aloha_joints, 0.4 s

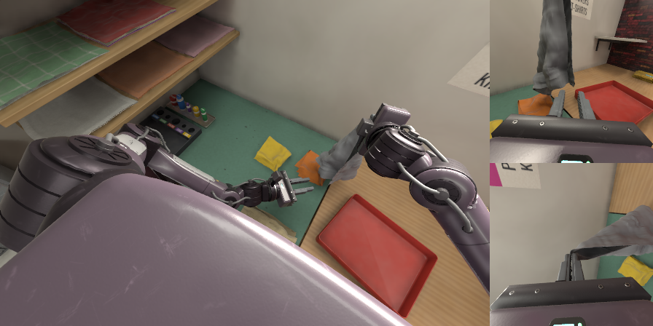R joints 46 34 -56 117 -23 -70 -10, 590 -33 456, 87 15 -46, -45 -8 -89, 2. L joints 30 44 -96 97 39 -1 -135, 464 22 212, 74 -65 -19, -66 -75 -1, 24. Torso joints 943. Base. Head 35 59. Camera 111 39 837, 42 29 -86, 57 -82 0
[0.526, 0.767, -1.674, 1.684, 0.679, -0.021, -2.356, 0.22, 0.796, 0.600, -0.972, 2.040, -0.408, -1.220, -0.169, 0.01, 0.943, 0.000, 0.000, 0.000, 0.608, 1.037]

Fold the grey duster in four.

[0.525, 0.653, -1.647, 1.589, 0.678, -0.046, -2.352, 0.22, 0.797, 0.601, -0.975, 2.041, -0.405, -1.220, -0.169, 0.00, 0.943, 0.000, 0.000, 0.000, 0.608, 1.037]
